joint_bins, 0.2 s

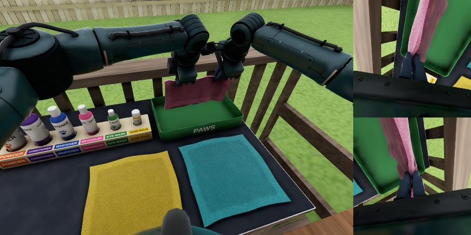R joints 87 29 -78 73 69 -74 -60, 662 -146 183, 49 12 -86, 84 22 50, 6. L joints 99 1 -97 61 72 -81 -13, 627 -8 184, 48 13 -86, -84 -22 -50, 4. Torso joints 347. Base. Head 0 42. Camera 113 0 482, 74 0 -67, 0 -100 0

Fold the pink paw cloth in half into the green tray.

127 114 129 101 124 141 116 9 124 122 127 104 121 139 114 8 128 128 128 128 128 128
